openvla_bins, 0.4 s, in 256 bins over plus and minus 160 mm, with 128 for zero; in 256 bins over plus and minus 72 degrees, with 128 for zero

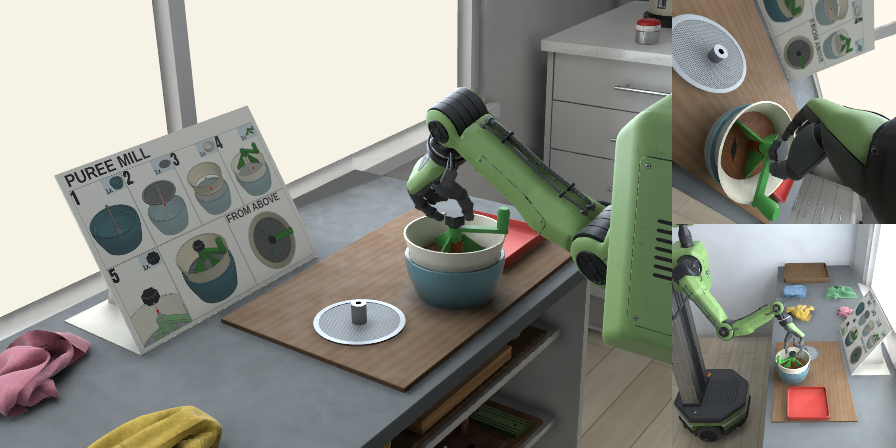R 185 -16 1558, 51 61 60, -77 3 64, 25, tips 17 19 124, 16 74 125, 7 44 65, -10 41 58. Base. Camera 764, -5 -92 -40

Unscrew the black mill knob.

129 127 129 115 173 170 72 128 128 128 127 128 128 128 128 132 128 128 132 128 128 128
